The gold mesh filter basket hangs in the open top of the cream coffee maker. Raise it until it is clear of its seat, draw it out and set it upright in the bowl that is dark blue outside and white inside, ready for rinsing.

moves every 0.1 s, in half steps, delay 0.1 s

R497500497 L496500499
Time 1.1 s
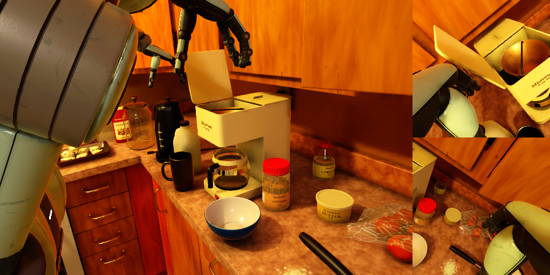C519 R501510377500600500593500538096t515488623i521606624m504606625r487607622e469500293 L462532495501600500407501462096t515512623i521394624m504394625r487393622e363521477

L496498493t500497501i500503501m500504500r500504500
L496500482t500493501i500507501m500507500r500507500
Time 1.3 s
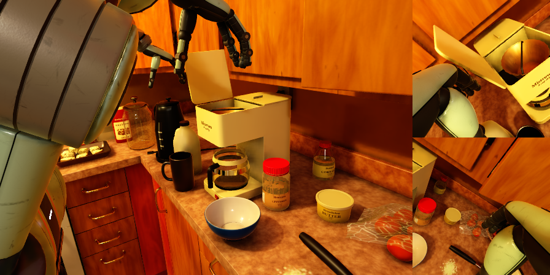C519 R501510377499600500593501538096t515488623i521606624m504606625r487607622e470500293 L462532494501600500408501462096t515511623i521395624m504395625r487394622e363521477

L496500467t500490501i500510501m500510500r500510500
L498500458t500490500i500510500m500510500r500510500
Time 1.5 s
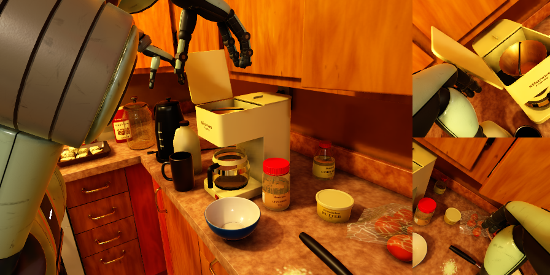C519 R501510377499600500593501538096t515488623i521606624m504606625r487607622e470500293 L462532491501600500408501462088t515505624i521402626m504401625r488401622e363521476

L503502445501496496500t500490500i500509500m500511500r500510500
L508504431503488492500t500490500i500510500m500511500r500510500
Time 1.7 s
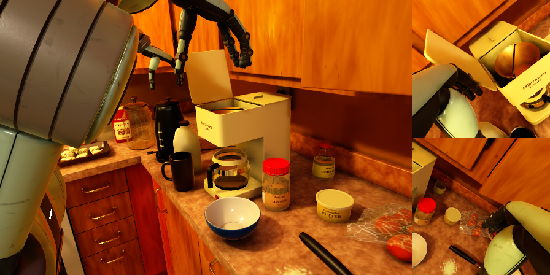C519 R501510377499600500593501538096t515488623i521606624m504606625r487607622e470500293 L463532486502600501408502461075t515498624i521409626m504408625r488407622e362520476

L520506423503480489500t500489500i500510500m500511500r500511500
L534508417503474486500t500489500i500511500m500510500r500511500
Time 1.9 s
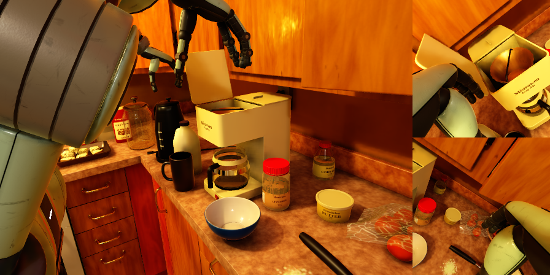C519 R501510377499600500593501538096t515488623i521606624m504606625r487607622e470500293 L465533477506600503411506454062t515492624i521415626m504415625r488414622e361517473

L550512422503472483500t500489500i500510500m500510500r500511500
L562514435503472483500t500490500i500511500m500511500r500510500e569448462
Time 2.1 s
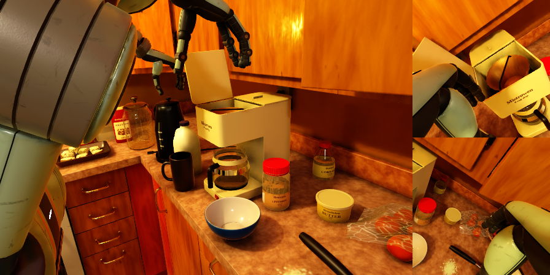C519 R500510377499600500593501538096t515488623i521606624m504606625r487607622e470500293 L471534469512599505417513445048t515485624i521422626m504422625r488422622e364512469

L576516461503472483500t500491500i500506500m500507500r500505500e594468479
L585516490505472482500t500498500i500506500m500505500r500505500e612492498
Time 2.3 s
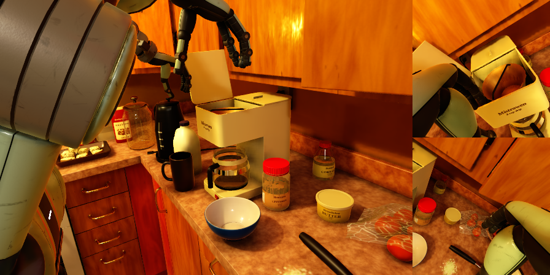C519 R500510377499600500593500538096t515488623i521606624m504606625r487607622e470500293 L479536464517598508425518437036t515479624i521428626m504428625r488427622e371508466

R497500503 L586516517505472482500t500497500m500504500r500504500e616512511
L583514534505472482500t500499500i500502500m500501500e616526514
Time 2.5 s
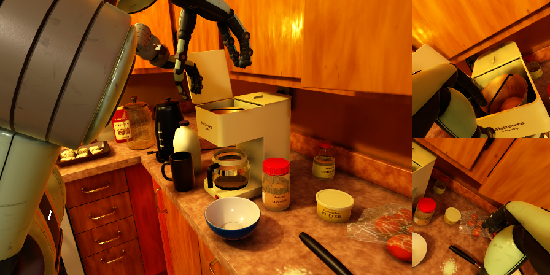C519 R501510377499600500593501538096t515488623i521606624m504606625r487607622e470500293 L490537466522597512434524429033t515478624i521431626m504430625r488429622e381509467

L577516540503472483500t501487497i500507498m500503499r500502500e613536514
L570518541503472483500t500499500i500501500m500501500e607540511
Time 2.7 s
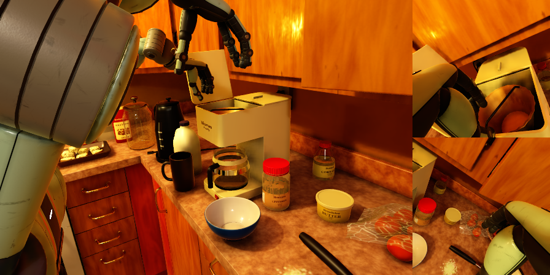C519 R501511377499600500593501538096t515488623i521606624m504606625r487607622e469500293 L499539471526595516443529423027t515474624i521433625m504431625r488431622e391512469

L559518535503478486500t500497500i500502500m500501500e595538506
L548522526503486489500t499504501i500497500m500499500e579538504
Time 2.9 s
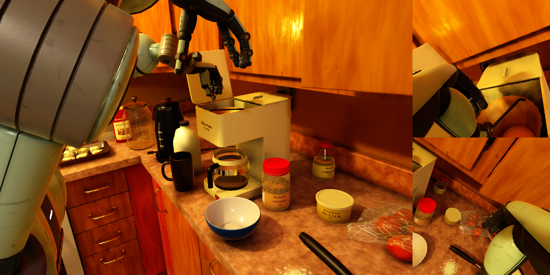C519 R501510377499600500593501538096t515488623i521606624m504606625r487607622e469500293 L506541475529594520452532418025t515473624i521434625m504432625r488431622e398515470

L531526518i500498500e559530501
L514524512501498499500e542520498
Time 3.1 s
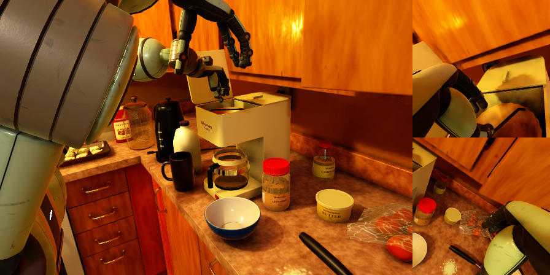C519 R501511377499600500593501538096t515488623i521606624m504606625r487607622e469500293 L511544477531593521455534417027t515474624i521432625m504431625r488431622e402518471

L503514506
hold
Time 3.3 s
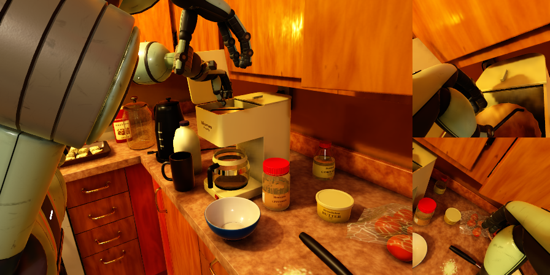C519 R501510377499600500593501538096t515488623i521606624m504606625r487607622e469500293 L512546479531593522455534417028t515475624i521432625m504431625r488431622e403519471

L496498496
hold
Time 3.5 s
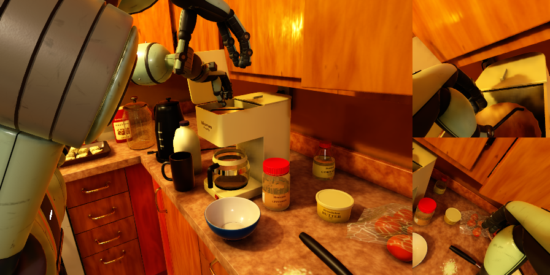C519 R500510377499600500593501538096t515488623i521606624m504606625r487607622e469500293 L512546478531593522455534417028t515475624i521432625m504431625r488431622e403519471

hold
hold
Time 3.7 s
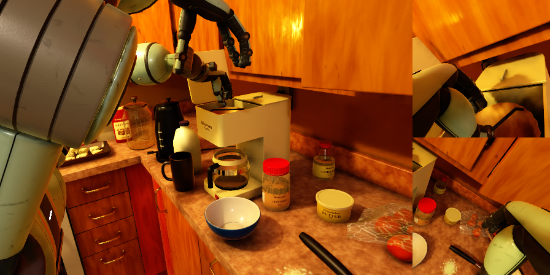C519 R501510377499600500593501538096t515488623i521606624m504606625r487607622e469500293 L512546478531593522455534417028t515475624i521432625m504431625r488431622e403519471

hold
L493496498
L492496497
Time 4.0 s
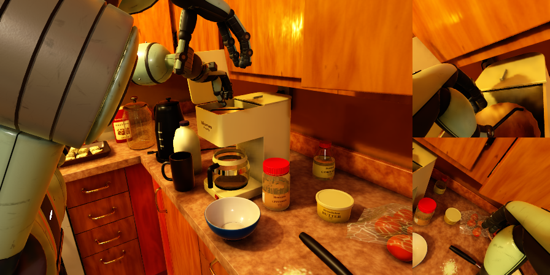C519 R501510377499600500593501538096t515488623i521606624m504606625r487607622e469500293 L512546478531593522455534417028t515475624i521432625m504431625r488431622e403519471

hold
hold
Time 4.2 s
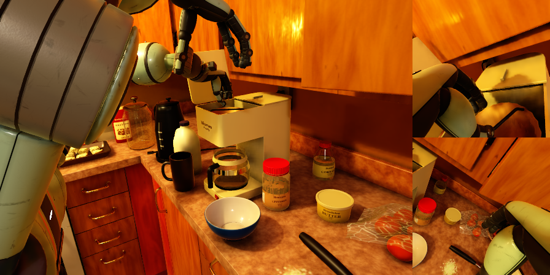C519 R501510377499600500593501538096t515488623i521606624m504606625r487607622e469500293 L511546478531593522455534417028t515475624i521432625m504431625r488431622e403519471

hold
L497512500t500499500i500501500m500501500r500502500
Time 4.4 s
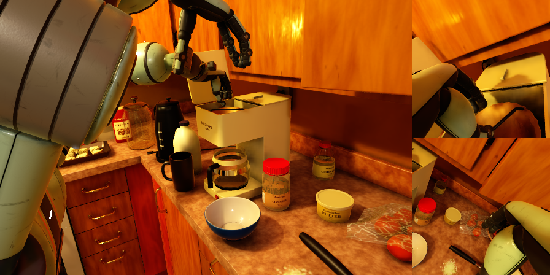C519 R501510377499600500593501538096t515488623i521606624m504606625r487607622e469500293 L511546478531593522455534417028t515475624i521432625m504431625r488431622e403519471

L497524500499500499500t500495500i500504500m500504500r500505500
L497530500i500504500r500505500
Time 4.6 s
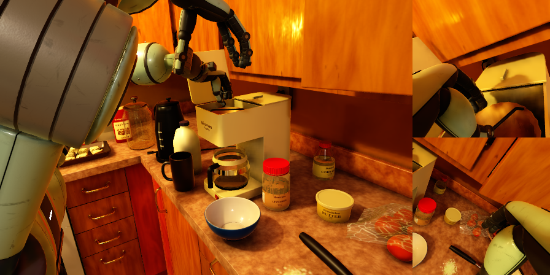C519 R501510377499600500593501538096t515488623i521606624m504606625r487607622e469500293 L511548478531593521455534417027t515474624i521432625m504432625r488432622e403520472

L499528501t500496500i500504500m500504500r500505500
L497524500t500496500i500504500m500504500r500505500
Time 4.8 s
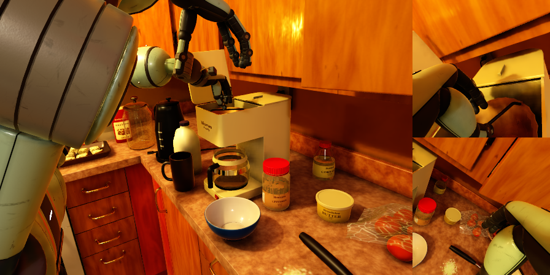C519 R501510377499600500593501538096t515488623i521606624m504606625r487607622e469500293 L512551478532592521455534417020t515470624i521435625m504435625r488436622e403521472

L497516500i500505500m500504500r500505500
L497508500t500496500i500505500m500504500r500505500
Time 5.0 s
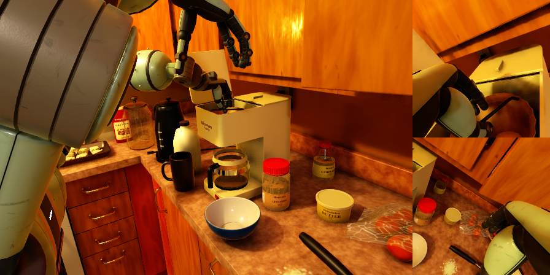C519 R501510377499600500593501538096t515488623i521606624m504606625r487607622e469500293 L512554479532593521455534417016t515468624i521438625m504437625r488439622e403521473

L496502499t500496500i500505500m500504500
Lt500496500m500504500
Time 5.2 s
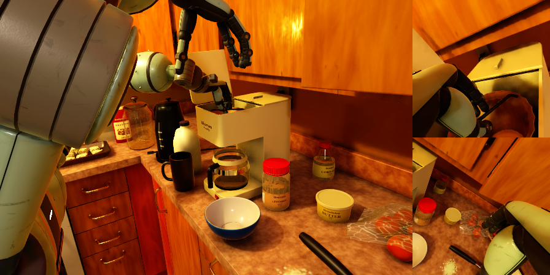C519 R501510377499600500593501538096t515488623i521606624m504606625r487607622e469500293 L512555479532593521456534417011t515466624i521441625m504440625r488442622e403522473

Lt500497499i500502499m500501500
Lt500493498i500504499m500502500r500505500
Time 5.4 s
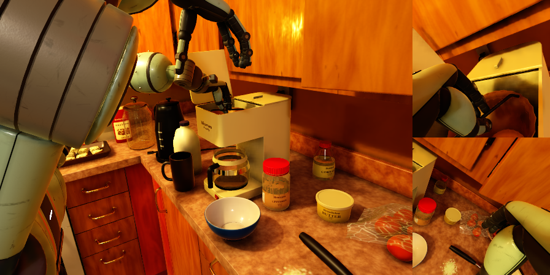C519 R501510377499600500593501538096t515488623i521606624m504606625r487607622e469500293 L512555479532593521456534417006t515464624i521443625m504442625r488443622e403522473

Li500504499
Lm500501499
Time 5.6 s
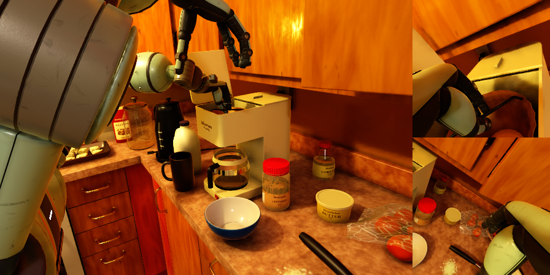C519 R501510377499600500593501538096t515488623i521606624m504606625r487607622e469500293 L512555479532593521456534417003t515462623i521444625m504443625r487446622e403522473

Lt501496499i500504499m500501499r500502499
hold
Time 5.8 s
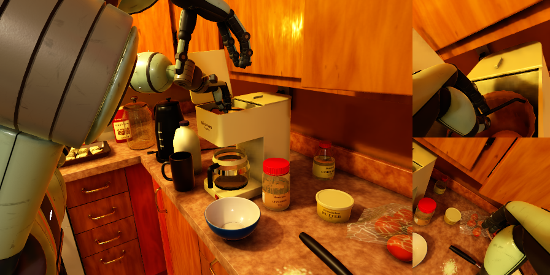C519 R501510377499600500593501538096t515488623i521606624m504606625r487607622e469500293 L512555479532593521456534417002t515461623i521444625m504444624r487447622e403522473

hold
L496490499
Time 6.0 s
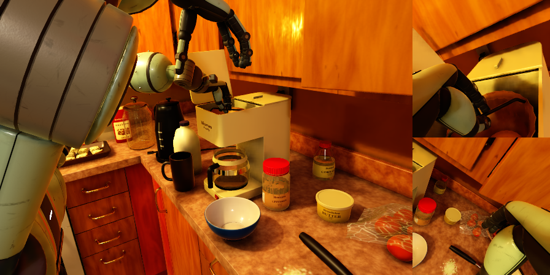C519 R501510377499600500593501538096t515488623i521606624m504606625r487607622e469500293 L512555479532592521456534417002t515462624i521445625m504444624r487448621e403522473

L496478499t500495498
L497462497r500499500
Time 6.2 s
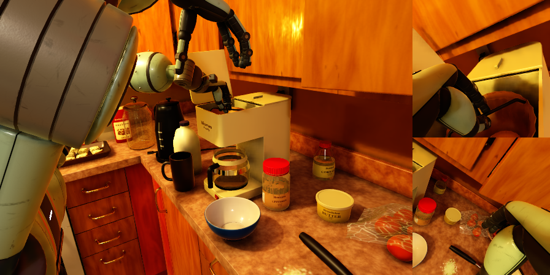C519 R501510377499600500593501538096t515488623i521606624m504606625r487607622e469500293 L512553479532592521456534417002t515461624i521445625m504444624r487448621e403521473

L497448497r500501500
L496430499500502500500t501496499r500501500
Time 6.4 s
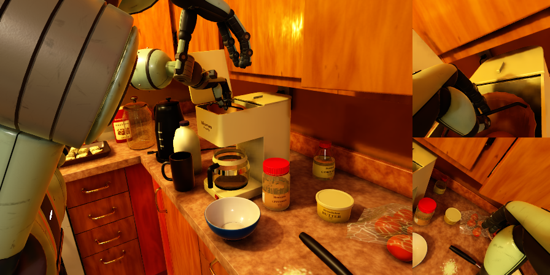C519 R501510377499600500593501538096t515488623i521606624m504606625r487607622e469500293 L512549479532593521455534417001t515461623i521445625m504444624r487447621e403519471

L496416499500506500500
L496408493500516500500i499504498e522492485
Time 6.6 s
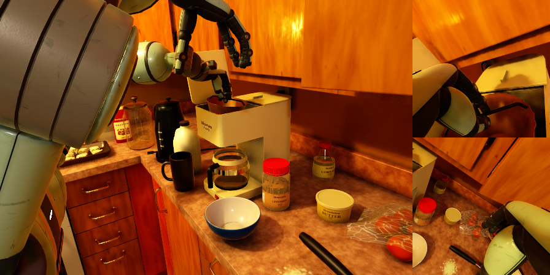C519 R501510377499600500593501538096t515488623i521606624m504606625r487607622e469500293 L512541479532593521454534418001t515461623i521445625m504444624r487448622e402516469

L493406481500528500500
L491430456500534500500
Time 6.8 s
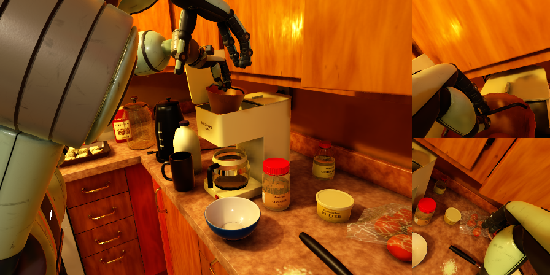C519 R501510377499600500593501538096t515488623i521606624m504606625r487607622e469500293 L512531477533593518448534421001t515461623i521445625m504444624r487448621e401515469

L489454425501536499500i500504499
L489478405499534499500
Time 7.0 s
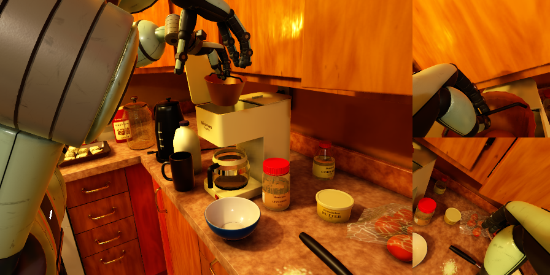C519 R501510377499600500593501538096t515488623i521606624m504606625r487607622e470500293 L511524472535593514438534429001t515461623i521445625m504444624r487448621e399514468

L489492399499534499500
L491500398500536500500e524508499
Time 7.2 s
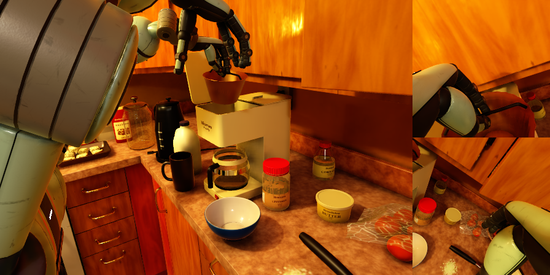C519 R500510377499600500593501538096t515488623i521606624m504606625r487607622e470500293 L510522461537592509430534438001t515461623i521445625m504444624r487448621e398513468

L491504401500536500500
L489518405499536501500
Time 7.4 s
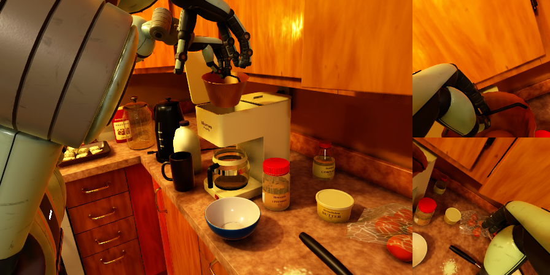C519 R501510377499600500593501538096t515488623i521606624m504606625r487607622e470500293 L510522449538592504422535448001t515461623i521445625m504444624r487448621e399514468

L489534411499536501500
L492552419497534500500
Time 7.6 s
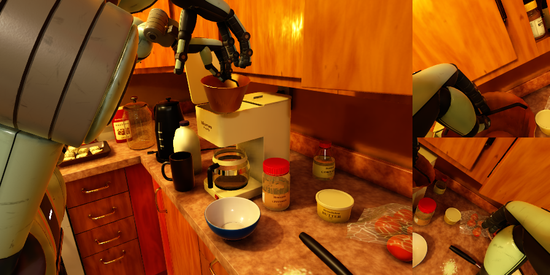C519 R501510377499600500593501538096t515488623i521606624m504606625r487607622e470500293 L509525439538593499415534459001t515461623i521445625m504444624r487448621e399514469

L491568433499534499500e529540522
L492584452500536500500e528552532
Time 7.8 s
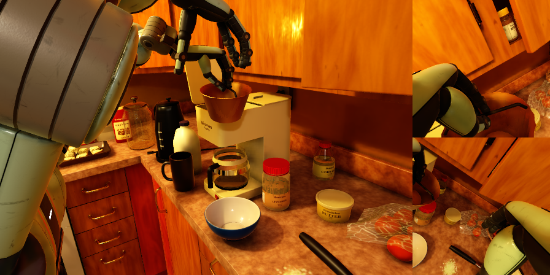C519 R501510377499600500593501538096t515488623i521606624m504606625r487607622e470500293 L509532431538592494411534470001t515461623i521445625m504444624r487448621e399518471

L494592467499536501500e525558534
L495594477497534500500e523560533
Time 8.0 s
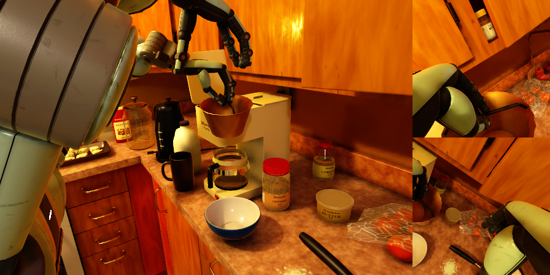C519 R501510377499600500593501538096t515488623i521606624m504606625r487607622e470500293 L508542426536593489408534483001t515461623i521445625m504444624r487448621e400523475

L496598482499534499500e522562532
L495598483500526500500e522546520
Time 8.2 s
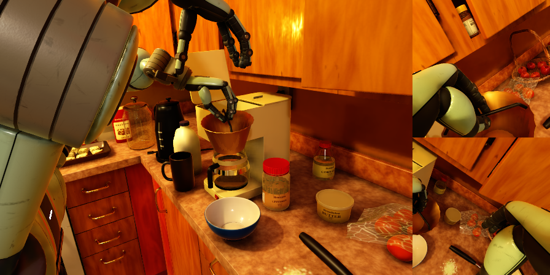C519 R501511377499600500593501538096t515488623i521606624m504606625r487607622e470500293 L508553423535592484406534495001t515461623i521445625m504444624r487448621e400529479

L495596486500516500500e522530509
L495596486500508500500e524518502
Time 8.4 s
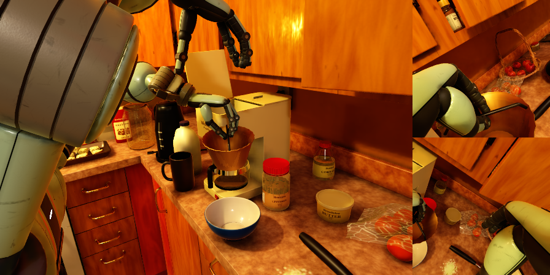C519 R501510377499600500593501538096t515488623i521606624m504606625r487607622e470500293 L508563422533592481406534503001t515461623i521445625m504444624r487448621e401532481

L495596489e527516499
L496580493
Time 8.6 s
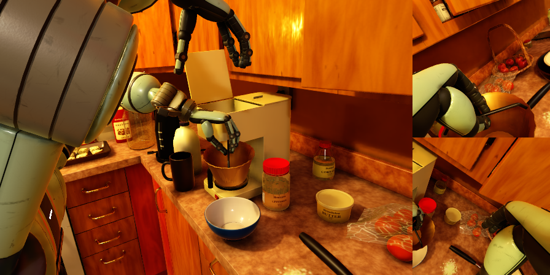C519 R501510377499600500593501538096t515488623i521606624m504606625r487607622e470500293 L508574421533592481406534505001t515461623i521445625m504444624r487448621e402533481

L496566499e530522499
L496548499e527510496
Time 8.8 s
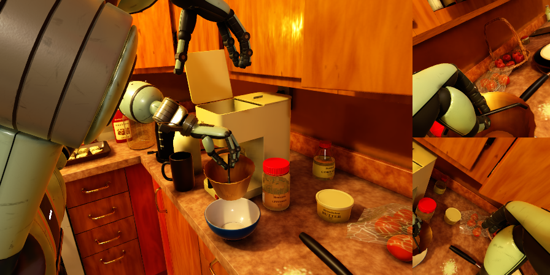C519 R501510377499600500593501538096t515488623i521606624m504606625r487607622e469500293 L508582420533592481406534505001t515461623i521445625m504444624r487448621e403536482

L496530499e526508495
L496514499e521508496
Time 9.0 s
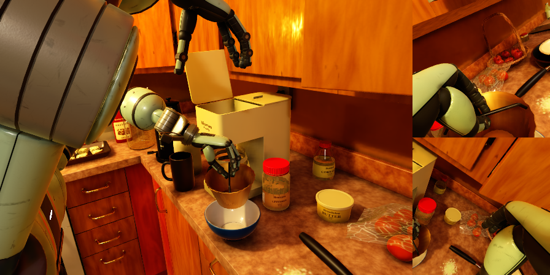C519 R501510377499600500593501538096t515488623i521606624m504606625r487607622e470500293 L508587420533592481406534505001t515461623i521445625m504444624r487448621e404536482

Le520506495
hold
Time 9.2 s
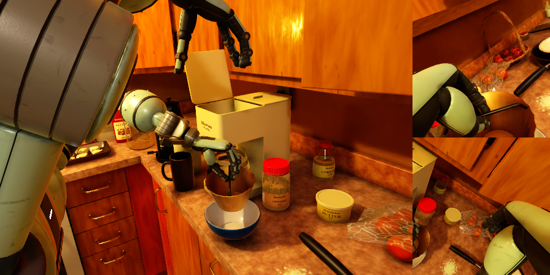C519 R501511377499600500593501538096t515488623i521606624m504606625r487607622e470500293 L508589420533592481406534505001t515461623i521445625m504444624r487448621e404537482

L497498497
L497500497499500501500
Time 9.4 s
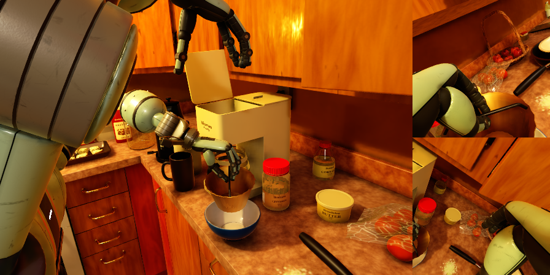C519 R501510377499600500593501538096t515488623i521606624m504606625r487607622e470500293 L508589420533592481406534505001t515461623i521445625m504444624r487448621e404537482

L497510500496500501500
L499520501491500503500e518508496
